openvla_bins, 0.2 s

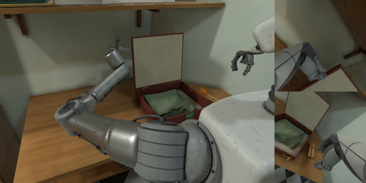R 532 -108 897, -1 86 52, -33 -49 81, 43, tips 14 21 134, 25 80 135, 7 80 135, -11 43 71. L -75 -256 1027, 61 -32 73, 79 17 -58, 33, tips 13 -17 134, 16 -85 135, 7 -47 80, -11 -43 72. Base. Camera 659, 1 -86 -52

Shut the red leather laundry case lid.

128 128 128 128 128 128 106 128 128 128 128 128 128 128 128 128 128 128 128 134 127 130 128 128 128 77 128 127 128 128 129 128 128 128 128 128 128 128 128 128 128
